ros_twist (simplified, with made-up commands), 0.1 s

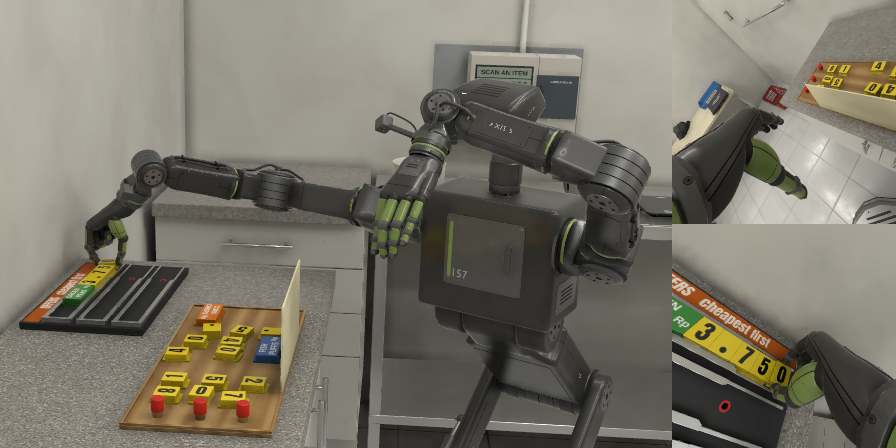R 359 -757 35, -3 6 -100, 47 -88 -7, 19, tips 15 23 124, 15 69 125, 7 45 63, -10 42 56, -22 42 51. L 427 -8 238, 0 0 -100, -100 0 0, 96, tips 15 12 123, 21 -106 124, 4 -106 125, -13 -107 122, -28 -104 102. Base. Camera 1712 715 671, -81 -53 -27, -55 83 3

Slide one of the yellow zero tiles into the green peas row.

right_twist: {linear: {x: 0.091, y: 0.061, z: 0.001}, angular: {x: -0.07, y: -0.07, z: 0.00}}
right_gripper: {position: 0.003}
right_thumb: {thumb_x: 0.000, thumb_y: 0.000, thumb_z: 0.000}
right_index: {index_x: 0.000, index_y: 0.000, index_z: 0.000}
right_middle: {middle_x: 0.000, middle_y: 0.000, middle_z: 0.000}
right_ring: {ring_x: 0.000, ring_y: 0.000, ring_z: 0.000}
right_little: {little_x: 0.000, little_y: 0.000, little_z: 0.000}
left_twist: {linear: {x: -0.005, y: -0.002, z: 0.002}, angular: {x: 0.00, y: 0.00, z: 0.00}}
left_gripper: {position: 0.096}
left_thumb: {thumb_x: 0.000, thumb_y: 0.000, thumb_z: 0.000}
left_index: {index_x: 0.000, index_y: 0.000, index_z: 0.000}
left_middle: {middle_x: 0.000, middle_y: 0.000, middle_z: 0.000}
left_ring: {ring_x: 0.000, ring_y: 0.000, ring_z: 0.000}
left_little: {little_x: 0.000, little_y: 0.000, little_z: 0.000}
cmd_vel: {linear: {x: 0.000, y: 0.000}, angular: {z: 0.00}}
